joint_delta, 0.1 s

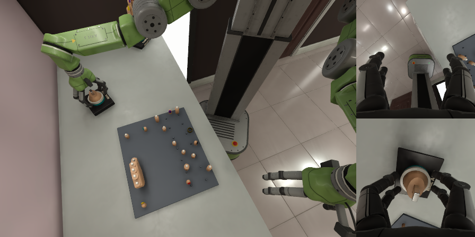R joints 62 24 30 33 147 105 -75, 334 -661 46, 0 1 -100, -94 34 0, 69, tips 19 -43 146, 18 42 146, -18 43 146, -18 -42 146. L joints -11 9 48 53 125 141 -134, 562 105 167, 0 0 -100, 0 -100 0, 126, tips 18 74 147, 18 -74 147, -18 -74 147, -18 74 147. Torso joints 811. Base. Camera 674 -182 638, -47 -13 -87, -24 97 -1

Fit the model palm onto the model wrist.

R498478545513475550478501t500499500m500499500r500499500 B500500500
